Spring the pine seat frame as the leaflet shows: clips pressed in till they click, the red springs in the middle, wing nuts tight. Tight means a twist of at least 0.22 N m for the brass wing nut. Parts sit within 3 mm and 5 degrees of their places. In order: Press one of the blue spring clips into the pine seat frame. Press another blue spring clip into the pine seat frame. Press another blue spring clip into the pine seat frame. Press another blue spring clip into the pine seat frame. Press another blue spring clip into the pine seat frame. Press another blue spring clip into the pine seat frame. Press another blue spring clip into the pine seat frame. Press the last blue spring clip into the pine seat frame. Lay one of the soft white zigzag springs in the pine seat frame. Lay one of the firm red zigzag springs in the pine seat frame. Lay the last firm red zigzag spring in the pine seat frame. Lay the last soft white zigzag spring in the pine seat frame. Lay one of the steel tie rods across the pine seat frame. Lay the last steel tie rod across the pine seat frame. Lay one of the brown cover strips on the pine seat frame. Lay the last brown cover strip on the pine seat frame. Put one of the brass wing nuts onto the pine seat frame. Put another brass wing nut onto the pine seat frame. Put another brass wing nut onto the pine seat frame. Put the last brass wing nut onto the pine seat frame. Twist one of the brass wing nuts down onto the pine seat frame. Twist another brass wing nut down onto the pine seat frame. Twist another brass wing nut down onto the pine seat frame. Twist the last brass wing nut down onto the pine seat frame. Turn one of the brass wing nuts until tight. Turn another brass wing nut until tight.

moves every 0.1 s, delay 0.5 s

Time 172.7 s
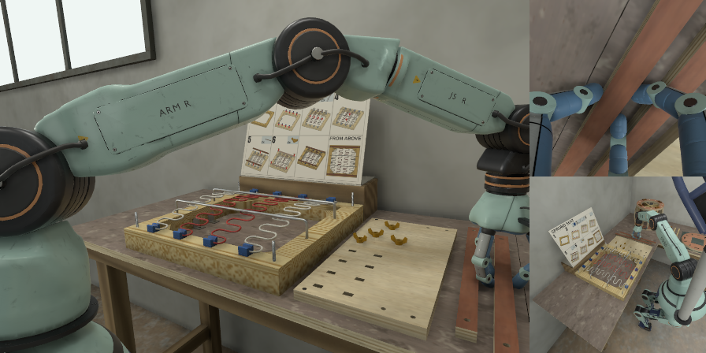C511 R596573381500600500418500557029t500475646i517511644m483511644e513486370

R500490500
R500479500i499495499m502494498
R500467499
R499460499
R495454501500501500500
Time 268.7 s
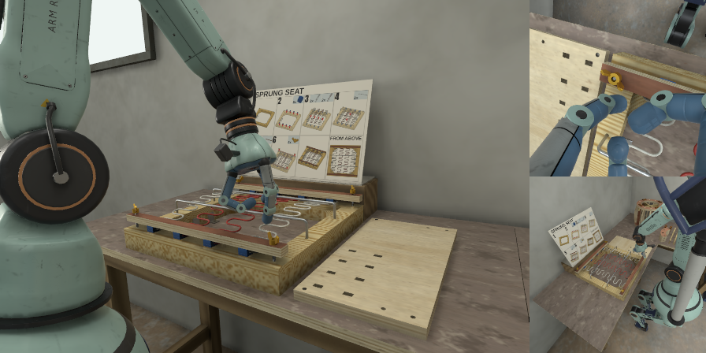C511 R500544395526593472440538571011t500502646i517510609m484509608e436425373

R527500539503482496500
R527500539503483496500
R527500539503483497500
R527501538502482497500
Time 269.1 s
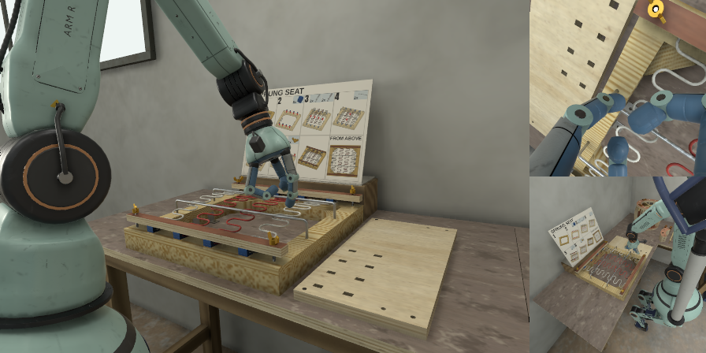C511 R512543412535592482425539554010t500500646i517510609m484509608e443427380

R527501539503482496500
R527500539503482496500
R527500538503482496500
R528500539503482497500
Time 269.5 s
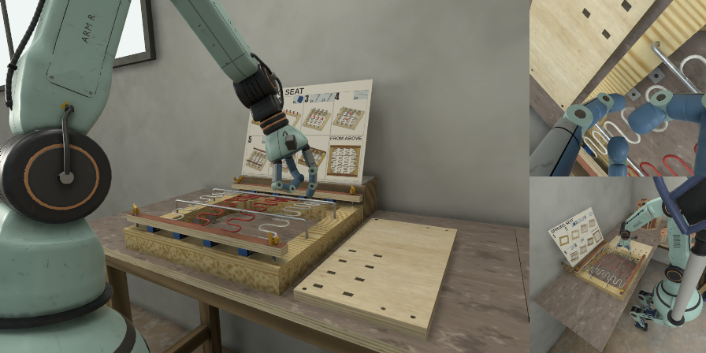C511 R524543430542591496415541534010t500500646i517510609m484509608e449430387

R528500539503484497500
R528501539502490498500
R527503538501496499500
R521509531
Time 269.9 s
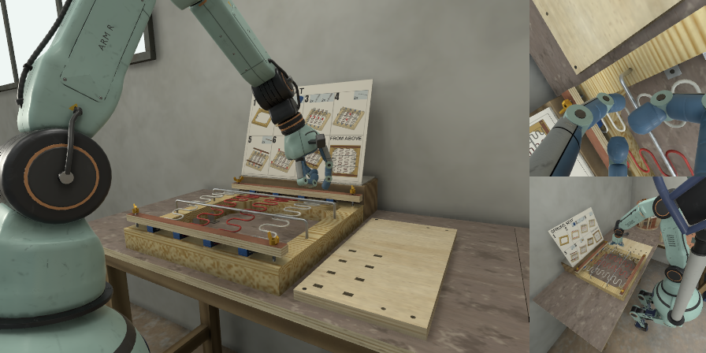C511 R536543448546588511411545511010t500500646i517510609m484509608e457435394

R514514521
R507516510
R502516502
R500510499
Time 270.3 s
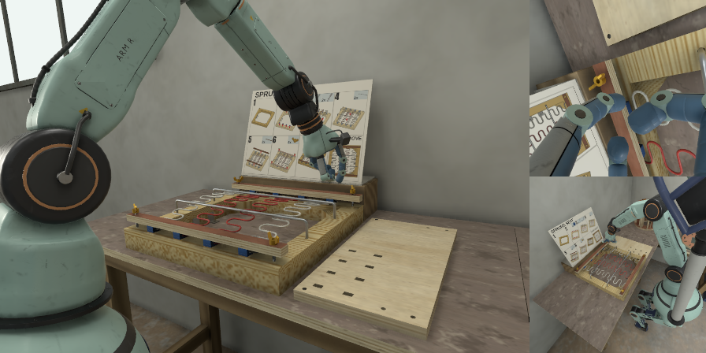C511 R548544465545587519411546498010t500500646i517510609m484509608e466443402

hold
hold
hold
R510499505
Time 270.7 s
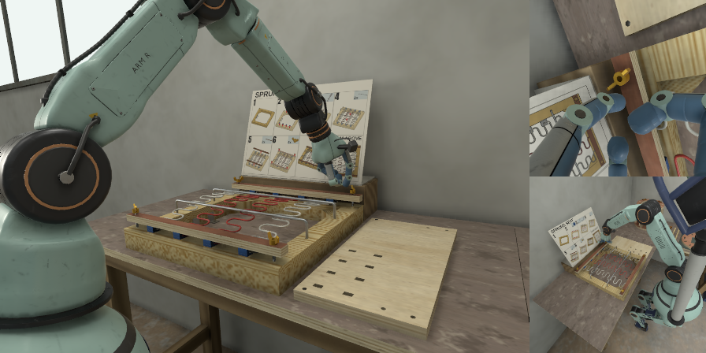C511 R552550471545587520412547498010t500500646i517510609m484509608e470449407

R520499508500501499500
R522501497
R517501484t500497502
R502500475
R487500473t500496502
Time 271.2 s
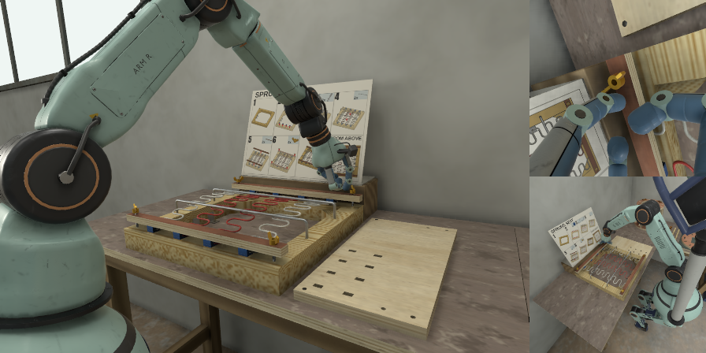C511 R552551471546587520412547498010t500500646i517510609m484509608e472450408

R477500485t500498501
R475501502t500502499
R486501518
R501501527t500505498
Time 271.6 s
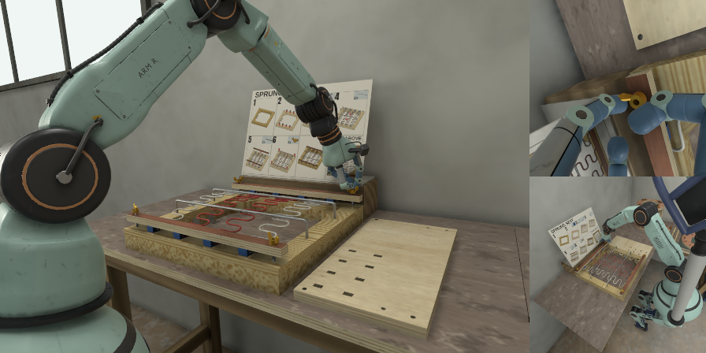C511 R560551468546586520412548499011t500501646i517510609m484509608e474451407

R515500524t500506498
R524500513t500502500
R522501493t500499501
R512501478t500498501
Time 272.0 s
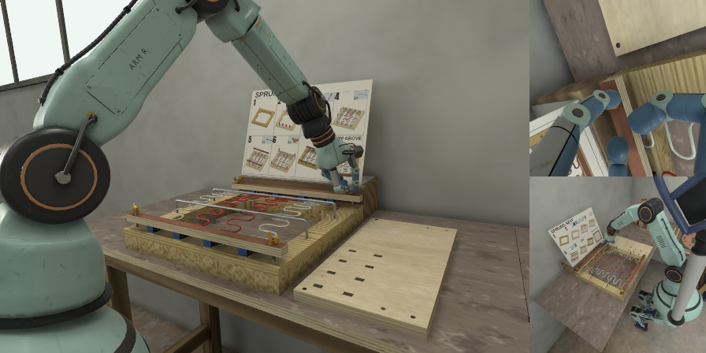C511 R552551465547586520412548499013t500495649i517510609m484509608e470447405

R495501473
R481501477t500497501
R476500492
R479500510
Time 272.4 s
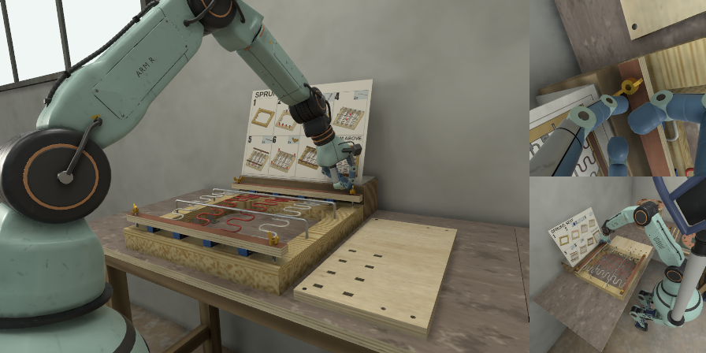C511 R558551472546586519412548499013t500505645i517510609m484509608e474453409

R493501524t500503498
R509501528t500504497
R521500519t500502498
R526500503
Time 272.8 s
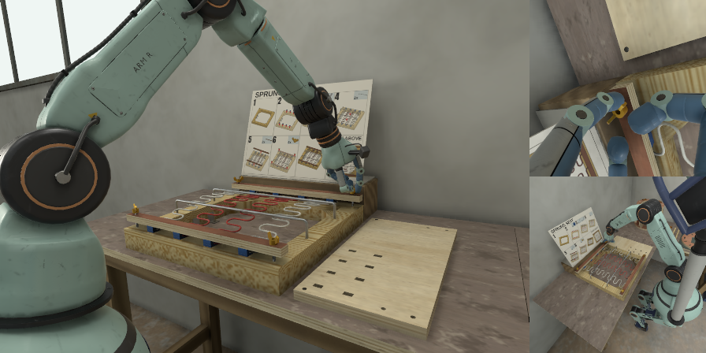C511 R555551463547586520412548499011t500497648i517510609m484509608e470447404

R517501484
R504501473
R488500474t500498502
R477500483t500499501
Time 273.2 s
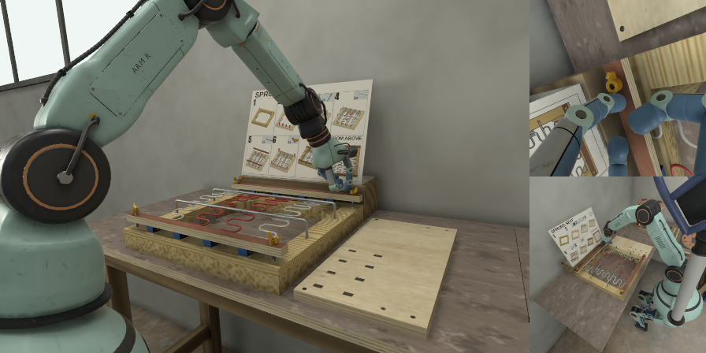C511 R554551472547586519412548499012t500503645i517510609m484509608e473452409

R477500501
R485501518t500503499
R501501527t500504498
R515500525t500504498
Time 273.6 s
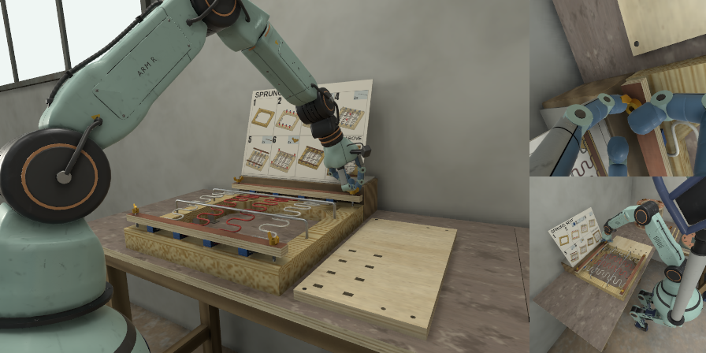C511 R559551465547586520412548499010t500499646i517510609m484509608e473449405

R523500511t500501500
R524501494t500498502
R512501479
R496501472t500496502
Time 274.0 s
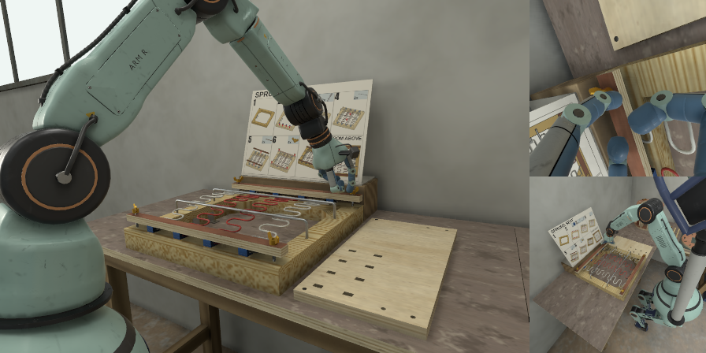C511 R552552467547586519412548499010t500499647i517510609m484509608e471449407

R482500478t500496502
R475500491
R481501510t500503498
R492501524
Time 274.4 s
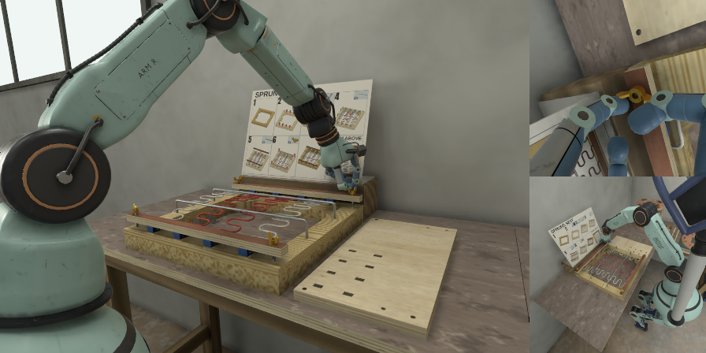C511 R560552470546586519412547499012t500504645i517510609m484509608e474452408

R508501526t500505497
R521499521t500503498
R525500503
R520501485t500497502
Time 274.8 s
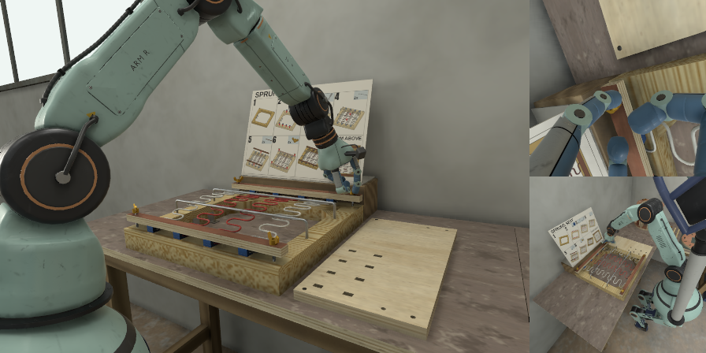C511 R553552463547586520412548499013t500495649i517510609m484509608e470447405

R504501475
R488501473t500495503
R480500484
R479500497
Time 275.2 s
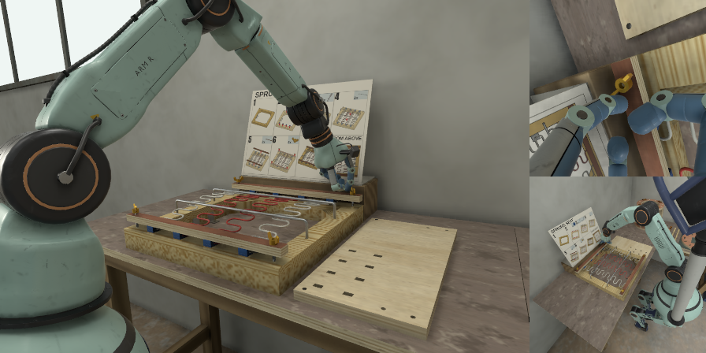C511 R557552472546586519412547499012t500504644i517510609m484509608e474453409

R485500507t500504498
R494499510
R499499507t500505497
Rt500505497
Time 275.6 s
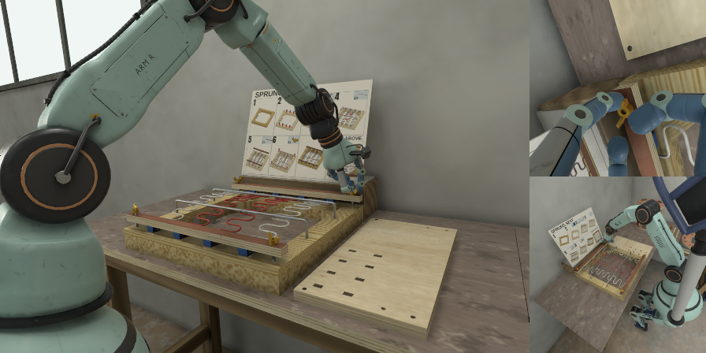C511 R557552463547586520412548499012t500497648i517510609m484509608e471448405

hold
Rt500503498
Rt500502499
R500498501
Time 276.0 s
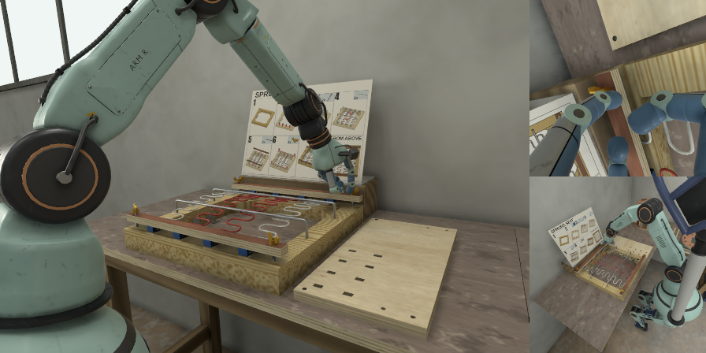C511 R552552465547586519412548499011t500498648i517510609m484509608e470448405

R499489501t500499501
R497480503
R484481512t500498502
R470486523
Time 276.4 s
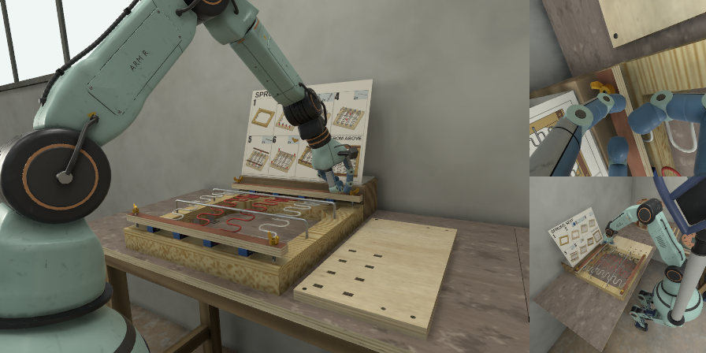C511 R552552466547586520412548499011t500502645i517510609m484509608e470448406

R462492529
R459497531
R458500532
R458501531
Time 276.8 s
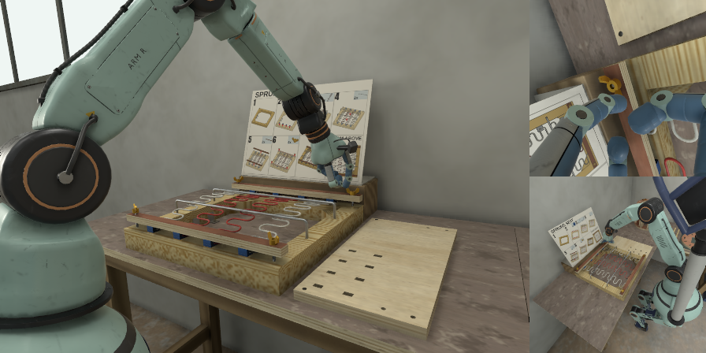C511 R550546467547586520412548499010t500501646i517510609m484509608e467445404

R457501532
R459500532
R458500532500499501500
R458501532
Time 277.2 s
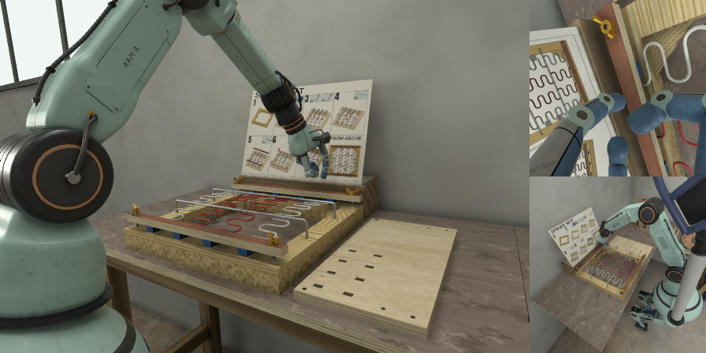C511 R533543480547586519412548499010t500500647i517510609m484509608e460444408

R458501532
R458501532
R458500532
R457500532
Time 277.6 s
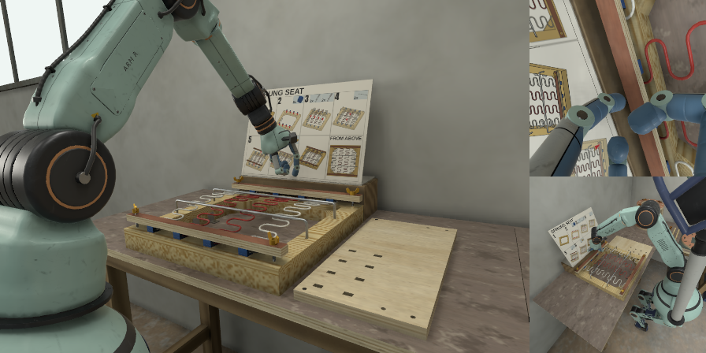C511 R515543494547586519412548499010t500500647i517510609m484509608e454446414

R458501532
R460502532
R471508529
R483514526
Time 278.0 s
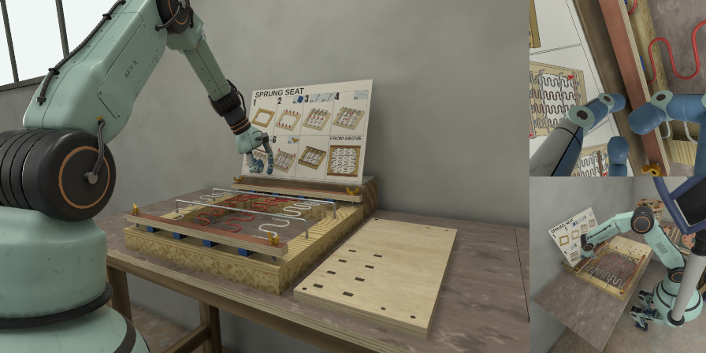C511 R496544508546587519412547498010t500500647i517510609m484509608e447450422

R494517517
R499517507
R501510502
hold
